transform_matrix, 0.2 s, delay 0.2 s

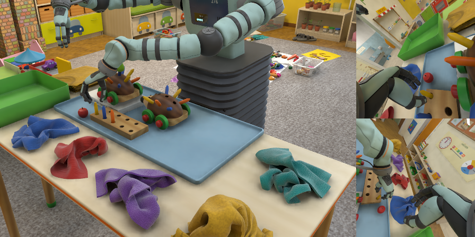R 639 -216 266, -1 1 -100, 77 64 0, 32, tips 13 17 105, 20 61 105, 5 62 106. L 630 -99 85, 1 0 -100, -70 71 -1, 26, tips 13 -20 105, 20 -58 105, 5 -59 105. Base. Camera 1284 852 609, -66 -58 -47, -65 76 -1
right matrix: -0.636 0.771 -0.007 0.639 0.771 0.636 0.005 -0.216 0.008 -0.002 -1.000 0.266; gripper: 0.032; thumb: 0.013 0.017 0.105; index: 0.020 0.061 0.105; middle: 0.005 0.062 0.106
left matrix: -0.713 -0.702 0.008 0.630 -0.702 0.713 -0.001 -0.099 -0.005 -0.006 -1.000 0.085; gripper: 0.026; thumb: 0.013 -0.020 0.105; index: 0.020 -0.058 0.105; middle: 0.005 -0.059 0.105
base: 0.000 0.000 0.000

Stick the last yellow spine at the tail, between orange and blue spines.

right matrix: -0.636 0.771 -0.007 0.639 0.771 0.637 0.006 -0.216 0.009 -0.002 -1.000 0.266
left matrix: -0.712 -0.702 0.009 0.630 -0.702 0.712 -0.001 -0.099 -0.006 -0.007 -1.000 0.058; gripper: 0.025
